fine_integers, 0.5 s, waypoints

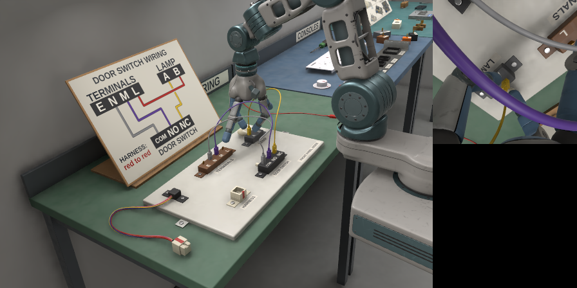R 559 42 66, 0 0 -100, 99 16 0, 19, tips 0 -20 157, 120 0 142, 0 18 157, -121 0 141. Base. Camera -187 862 601, 65 -60 -47, -70 -71 -8
55879,4228,6597,-20305,-23963,84,1893,0,-1957,15727,12004,0,14179,0,1837,15683,-12076,0,14111,0,0,0

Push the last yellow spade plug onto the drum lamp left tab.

55894,4284,6576,-20292,-23974,82,1988,0,-1965,15731,12404,0,13779,0,1923,15726,-12443,0,13794,-2,0,2
